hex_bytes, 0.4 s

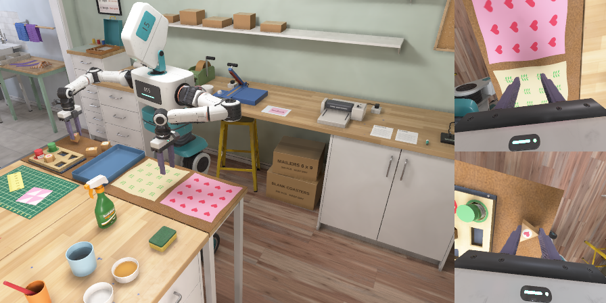R -893 909 1775, 0 100 0, 40 0 92, 45. L -290 861 1337, 0 100 0, -50 0 -87, 57. Base. Camera 1837, -1 50 86, 100 2 0

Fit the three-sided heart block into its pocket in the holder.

75E72F51F80E803690B9C8008008008008008008DF800800800
